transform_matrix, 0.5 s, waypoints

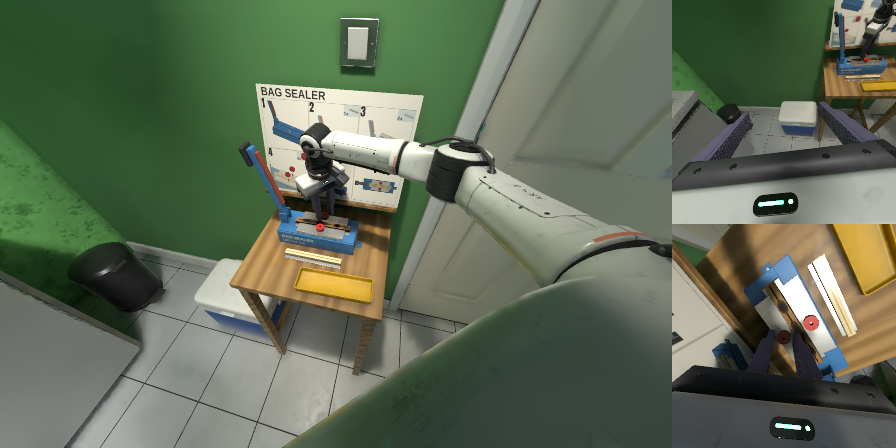R 622 -248 92, 10 -9 -99, -12 99 -10, 33. L 383 427 340, 76 -37 -54, -46 -89 -4, 128. Base. Head -28 46. Camera 142 -37 581, 62 -32 -72, -46 -89 0
right matrix: -0.988 -0.118 0.095 0.622 -0.126 0.988 -0.088 -0.248 -0.084 -0.099 -0.992 0.092; gripper: 0.033
left matrix: 0.463 -0.462 0.757 0.383 -0.283 -0.886 -0.368 0.427 0.840 -0.044 -0.541 0.340; gripper: 0.128
base: 0.000 0.000 0.000
head: -0.480 0.798

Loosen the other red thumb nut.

right matrix: -0.793 0.601 0.099 0.623 0.595 0.799 -0.088 -0.248 -0.132 -0.011 -0.991 0.091
